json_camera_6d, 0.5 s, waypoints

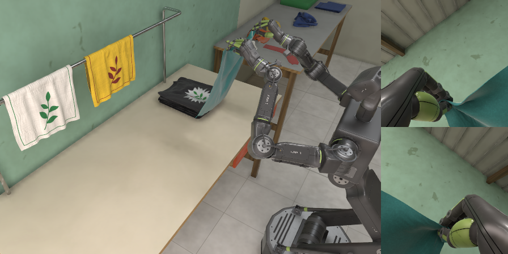R 309 -467 1530, -87 -10 49, -21 -83 -52, 0, tips 14 44 124, 22 51 126, 5 49 127, -12 47 122, -28 49 109. L 178 -342 1366, -76 -21 62, 17 85 49, 0, tips 15 -44 124, 22 -52 126, 5 -48 126, -12 -47 121, -28 -88 110. Base. Camera 1968, 3 -77 -63
{"right": {"position": [0.309, -0.467, 1.530], "rotation": [-0.457, 0.553, -0.697, -0.205, -0.828, -0.522], "gripper": 0.000, "thumb": [0.014, 0.044, 0.124], "index": [0.022, 0.051, 0.126], "middle": [0.005, 0.049, 0.127], "ring": [-0.012, 0.047, 0.122], "little": [-0.028, 0.049, 0.109]}, "left": {"position": [0.178, -0.342, 1.366], "rotation": [0.631, -0.475, 0.613, 0.167, 0.855, 0.491], "gripper": 0.000, "thumb": [0.015, -0.044, 0.124], "index": [0.022, -0.052, 0.126], "middle": [0.005, -0.048, 0.126], "ring": [-0.012, -0.047, 0.121], "little": [-0.028, -0.088, 0.110]}, "base": [0.000, 0.000, 0.000]}

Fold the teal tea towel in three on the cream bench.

{"right": {"position": [0.310, -0.467, 1.529], "rotation": [-0.457, 0.553, -0.697, -0.206, -0.828, -0.522], "gripper": 0.000, "thumb": [0.020, 0.079, 0.104], "index": [0.019, 0.028, 0.115], "middle": [0.005, 0.037, 0.120], "ring": [-0.013, 0.047, 0.122], "little": [-0.027, 0.049, 0.109]}, "left": {"position": [0.179, -0.342, 1.365], "rotation": [0.631, -0.475, 0.613, 0.167, 0.855, 0.491], "gripper": 0.000, "thumb": [0.020, -0.079, 0.103], "index": [0.019, -0.028, 0.115], "middle": [0.005, -0.036, 0.119], "ring": [-0.013, -0.048, 0.122], "little": [-0.027, -0.088, 0.110]}, "base": [0.000, 0.000, 0.000]}
